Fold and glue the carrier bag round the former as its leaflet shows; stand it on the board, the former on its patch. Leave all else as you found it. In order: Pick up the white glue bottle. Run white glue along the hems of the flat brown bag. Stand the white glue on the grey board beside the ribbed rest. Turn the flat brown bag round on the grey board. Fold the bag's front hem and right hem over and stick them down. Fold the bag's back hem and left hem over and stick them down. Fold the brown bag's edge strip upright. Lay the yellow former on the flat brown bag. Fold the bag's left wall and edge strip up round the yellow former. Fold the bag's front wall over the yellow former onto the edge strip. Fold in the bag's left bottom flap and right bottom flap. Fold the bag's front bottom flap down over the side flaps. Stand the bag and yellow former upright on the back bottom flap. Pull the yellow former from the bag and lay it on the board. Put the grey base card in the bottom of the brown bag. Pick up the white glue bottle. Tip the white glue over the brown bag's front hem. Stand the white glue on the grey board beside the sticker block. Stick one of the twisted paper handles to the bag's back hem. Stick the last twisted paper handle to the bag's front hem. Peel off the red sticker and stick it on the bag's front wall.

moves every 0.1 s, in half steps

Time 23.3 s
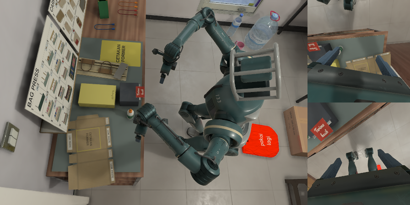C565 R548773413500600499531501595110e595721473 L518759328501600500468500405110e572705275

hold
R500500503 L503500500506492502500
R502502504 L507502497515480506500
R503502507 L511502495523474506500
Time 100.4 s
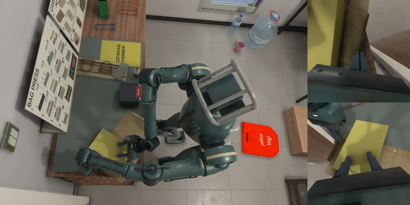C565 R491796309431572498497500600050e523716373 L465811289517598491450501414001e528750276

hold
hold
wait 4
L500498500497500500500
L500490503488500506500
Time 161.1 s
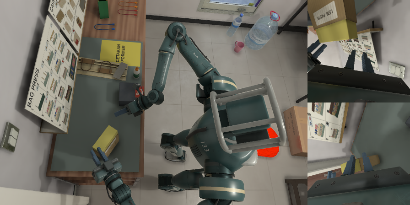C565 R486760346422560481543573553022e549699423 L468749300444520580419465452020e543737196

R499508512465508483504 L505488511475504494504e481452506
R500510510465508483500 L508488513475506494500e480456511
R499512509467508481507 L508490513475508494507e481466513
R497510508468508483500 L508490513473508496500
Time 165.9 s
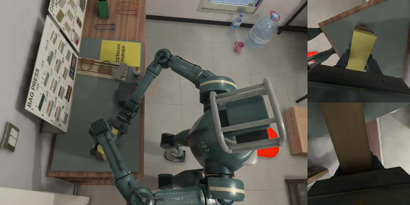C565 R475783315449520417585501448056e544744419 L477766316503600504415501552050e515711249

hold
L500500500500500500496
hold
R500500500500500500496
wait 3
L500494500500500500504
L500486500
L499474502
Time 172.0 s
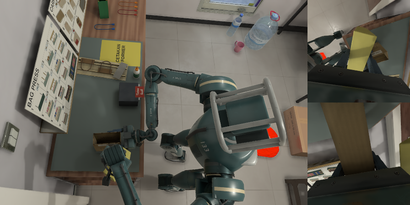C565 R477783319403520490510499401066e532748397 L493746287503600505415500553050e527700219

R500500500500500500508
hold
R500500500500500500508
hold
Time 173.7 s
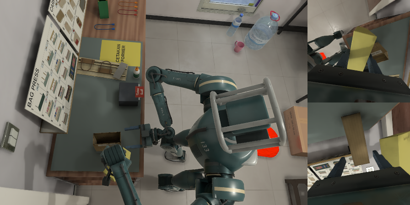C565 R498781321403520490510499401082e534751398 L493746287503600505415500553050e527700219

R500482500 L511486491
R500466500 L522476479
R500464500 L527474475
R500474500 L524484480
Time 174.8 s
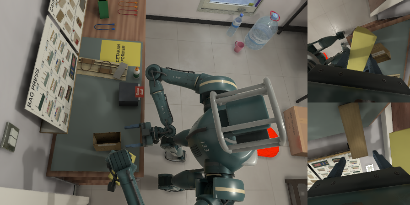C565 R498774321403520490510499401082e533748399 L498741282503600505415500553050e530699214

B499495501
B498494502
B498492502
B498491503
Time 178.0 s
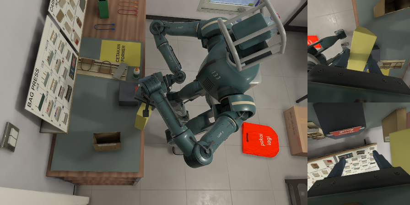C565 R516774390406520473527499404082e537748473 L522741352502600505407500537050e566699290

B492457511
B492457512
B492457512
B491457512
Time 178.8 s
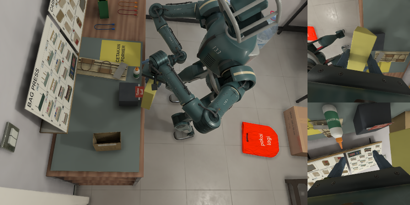C565 R520774420408520467534499406082e535748503 L529741382502600505405500531050e577699323

B492459511
B492459512
B492459511
B492459511
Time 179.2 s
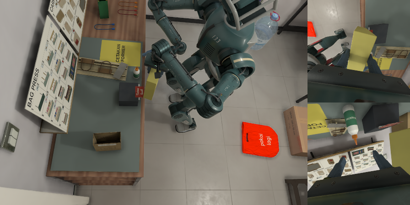C565 R521774433409520464537499407082e534748518 L531741396502600505404500528050e581699339

B492460511
B492461511
B492462510
B492463510
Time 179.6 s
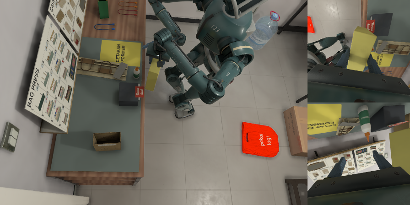C565 R522774447410520461540499408082e532748531 L533741410502600505403500525050e585699354

B493464510
B493465510
B493466509
B493467509
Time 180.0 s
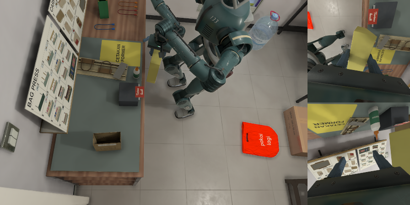C565 R522774459411520459542499409082e530748544 L535741422502600505402500522050e587699368

B494468509
B494470509
B494471508
B494472507
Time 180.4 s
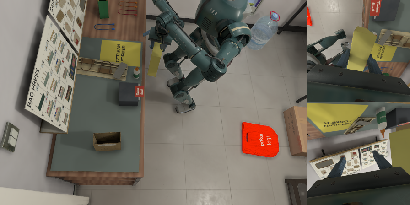C565 R522774469412520456544499410082e528748554 L536741433501600505402500520050e590699380

B495473507
B495475507
B495477507
B495478506
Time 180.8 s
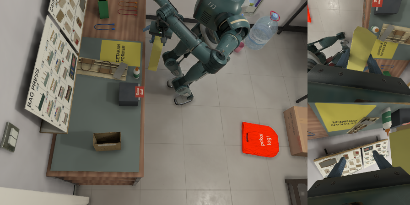C565 R522774478413520455546499411082e526748563 L536741442501600505402500518050e591699390

B496479505
B496481505
B497483505
B497485505
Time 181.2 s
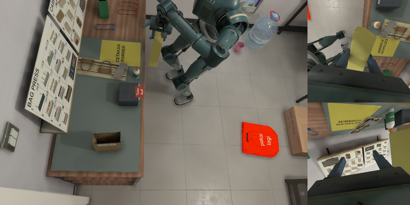C565 R522774485414520453548499412082e524748570 L536741449501600505401500516050e592699398

B497486504
B497488503
B498489502
B498491502
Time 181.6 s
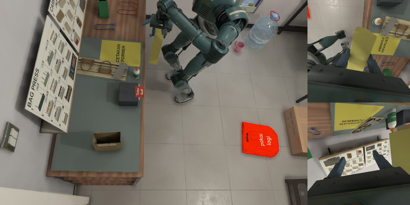C565 R521774489414520452548499412082e523748574 L536741453501600505401500515050e593699403

B499493502
B499496502
B500497501
hold
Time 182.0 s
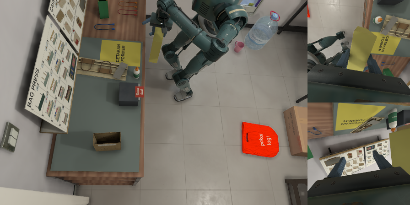C565 R521774491415520452549499413082e522748576 L536741455501600505401500515050e593699405

hold
hold
hold
R481482503507500493500 L491510506501498516500
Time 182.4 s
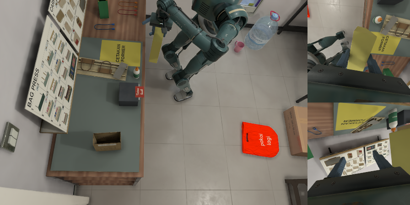C565 R521774491415520452549499413082e522748576 L536741455501600506401500515050e593699405

R457464509513500485500 L481524513503494531500
R435458513513500485500 L472538522502492538500
R420466517511500488500 L462548530502492538500
R403476520509500491500 L454558538502492538500
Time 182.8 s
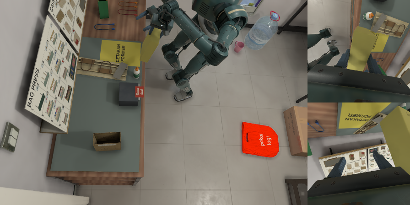C565 R509767493417532454549502413082e520738585 L531749459476597506404475510050e596703402

R393486520 L449566542504492539500
R390496521499500502500 L446568543504492539500
R392506522494500505500 L445568544502494538500e465534515
R407518518491500509500 L450558540502494536500
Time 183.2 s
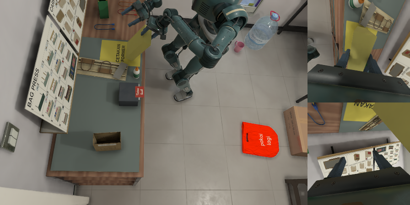C565 R486765497417533455549502413082e522734596 L519763468449586506414449504050e591711403

R426528514489500512500 L456548535503494534500
R453530508488498514500 L472538522501494533500
R475526504489498512500 L491536513501496533500
R492516501494500508500 L511546505500498534500
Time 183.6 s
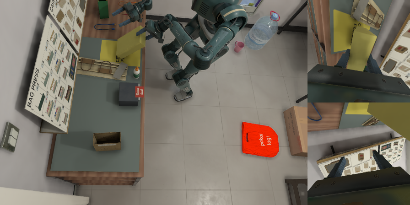C565 R474771500415522452549499413082e523739599 L513772473430571505429430500050e586720405

L527558500500498539500
L533562499500500542500
L532560500500500542500
L527556500499500540500e529584501
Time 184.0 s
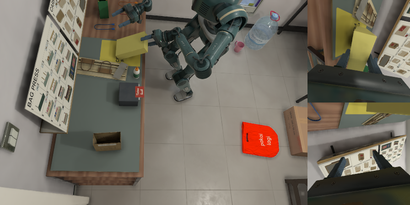C565 R474772500415521452549500413082e524741599 L519785473413548504452412499050e592738403

L526556501499500540500e527578507
L524558500500500539500e528576512
L523558502500500539500e523574519
L519554501499502536500
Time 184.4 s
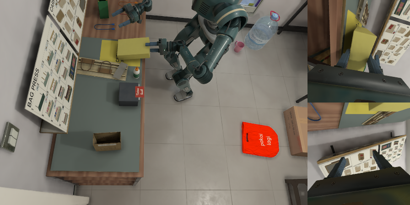C565 R474772500415521452549500413082e524740599 L525797473402520504480402499050e597755406

L514548500498500530500
L509536501500500522500
L506522502500500514500
L503510500
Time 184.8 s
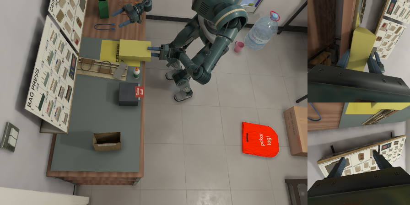C565 R474772500415521452549500413082e524740599 L527805474400502504498400499050e599764410

hold
L500500500
hold
L500500500500500500510
hold
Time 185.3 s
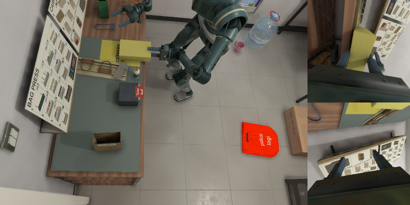C565 R474772500415521452549500413082e524740599 L527805474400501504499400499053e599764410

hold
hold
L500500500498500499508
hold
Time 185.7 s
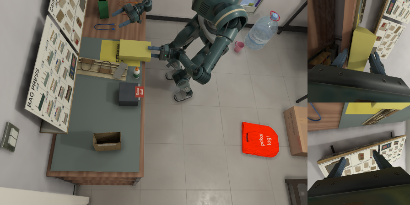C565 R474772500415521452549500413082e524740599 L527805474400501504499400499068e599764410

L503500500500500500500
L514500500
L530502499
L539500500
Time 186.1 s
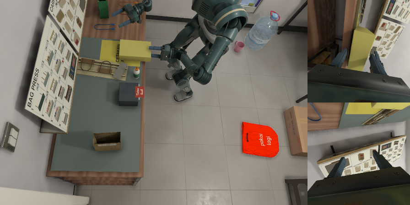C565 R474772500415521452549500413082e524740599 L530805474400501504498400499068e601765410

L536500501500500500494e512500494
L522494500
L507490497499496502500
L500488500499496502494
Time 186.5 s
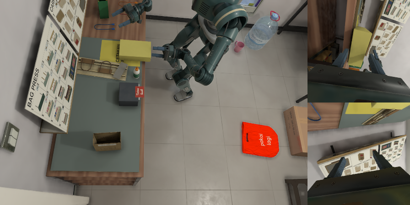C565 R474772500415520452549500413082e524740599 L535804473400501503499400500062e603764409

L499488502500496500500
L498486499500496500494
L496486499502496501500
L486492500502498501494
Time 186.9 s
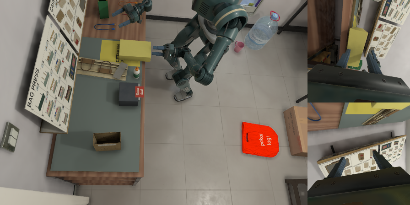C565 R474772500415521452549500413082e524740599 L535802473400501500499400499050e603765409

L473496500
L458500500500500500494
L448500500e473494510
L444500500500500500496e469492513
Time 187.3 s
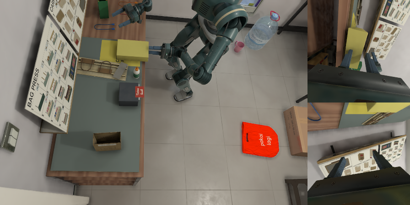C565 R474772500415520452549500413082e524740599 L528801474400501500499400499038e599764410

L444498500e472492512
L447498499e476494513
L447500499e475496514
L447500499
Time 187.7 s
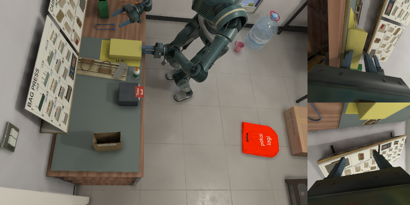C565 R474772500415520452549500413082e524740599 L516801473400501500499400499033e594763413

L448500500
L468500500
hold
hold
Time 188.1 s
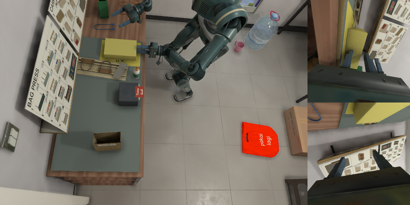C565 R474772500415521452549500413082e524740599 L509801474400501500499400499034e591762414

hold
L516494499
L532486500
L536470501
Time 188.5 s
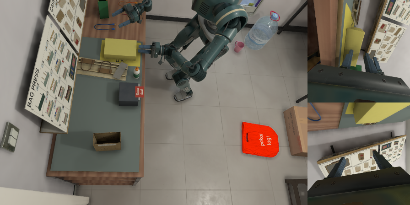C565 R474772500415520452549500413082e524740599 L514799474400501500499400499034e593762413

L526454501e508480481
L517440500e502470480
L514438500
L510458500
